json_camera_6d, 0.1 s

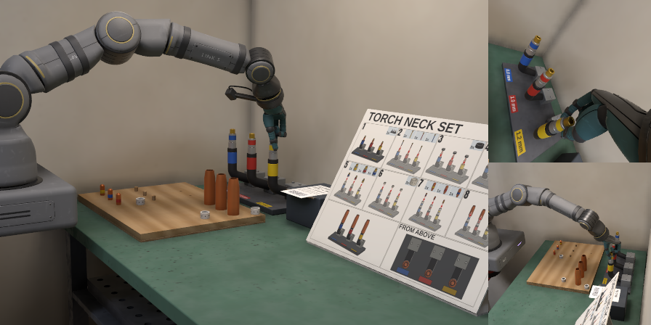R 72 -41 1546, 0 99 16, 48 -14 87, 3, tips 4 28 104, 19 49 106, 6 37 59. Base. Camera 396, 1 -98 -18
{"arm": {"position": [0.072, -0.041, 1.546], "rotation": [-0.877, -0.077, 0.474, 0.480, -0.137, 0.867], "gripper": 0.003, "thumb": [0.004, 0.028, 0.104], "index": [0.019, 0.049, 0.106], "middle": [0.006, 0.037, 0.059]}, "base": [0.000, 0.000, 0.000]}

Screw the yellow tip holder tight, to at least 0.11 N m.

{"arm": {"position": [0.072, -0.041, 1.545], "rotation": [-0.877, -0.077, 0.475, 0.481, -0.136, 0.866], "gripper": 0.000, "thumb": [0.016, 0.037, 0.102], "index": [0.016, 0.038, 0.101], "middle": [0.006, 0.037, 0.058]}, "base": [0.000, 0.000, 0.000]}
